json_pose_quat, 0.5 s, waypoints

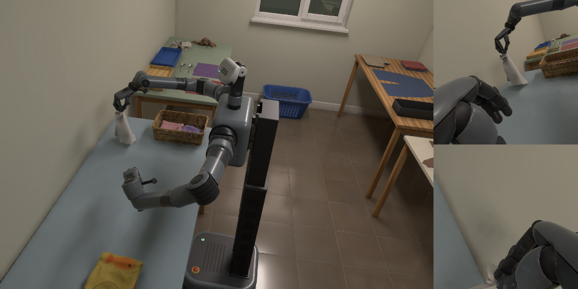R 704 -259 1062, 14 11 -98, 79 59 18, 0, tips 15 39 122, 23 45 123, 6 54 124, -13 48 121. L 433 236 997, -5 -50 -87, -61 70 -37, 44, tips 17 -17 124, 26 -76 125, 6 -77 124, -15 -77 121. Base. Camera -18 1423 2098, 7 -82 -57, -98 -15 9
{"right": {"position": [0.704, -0.259, 1.062], "rotation": [0.039, 0.448, 0.890, 0.080], "gripper": 0.000, "thumb": [0.015, 0.039, 0.122], "index": [0.023, 0.045, 0.123], "middle": [0.006, 0.054, 0.124], "ring": [-0.013, 0.048, 0.121]}, "left": {"position": [0.433, 0.236, 0.997], "rotation": [0.105, 0.307, -0.916, 0.235], "gripper": 0.044, "thumb": [0.017, -0.017, 0.124], "index": [0.026, -0.076, 0.125], "middle": [0.006, -0.077, 0.124], "ring": [-0.015, -0.077, 0.121]}, "base": [0.000, 0.000, 0.000]}

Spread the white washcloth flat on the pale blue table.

{"right": {"position": [0.687, -0.211, 1.132], "rotation": [0.038, 0.448, 0.890, 0.081], "thumb": [0.021, 0.064, 0.111], "index": [0.022, 0.030, 0.116], "middle": [0.006, 0.045, 0.120], "ring": [-0.013, 0.047, 0.121]}, "left": {"position": [0.443, 0.218, 1.003], "rotation": [0.169, 0.379, -0.847, 0.333], "gripper": 0.043, "thumb": [0.017, -0.016, 0.124], "ring": [-0.016, -0.077, 0.121]}, "base": [0.000, 0.000, 0.001]}
